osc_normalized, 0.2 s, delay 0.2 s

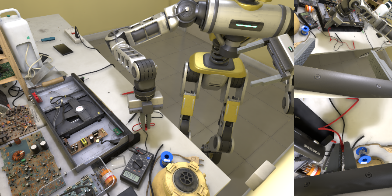R 428 -311 87, 19 10 -98, -36 93 3, 7. L 334 -29 315, 10 -90 -43, -90 -27 36, 110. Camera 863 -265 610, -74 -8 -67, -15 99 5

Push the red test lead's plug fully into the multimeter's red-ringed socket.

[0.132, -0.024, -0.024, 0.004, 0.042, -0.321, 1.00, 0.000, 0.000, 0.000, 0.000, 0.000, 0.000, -1.00]
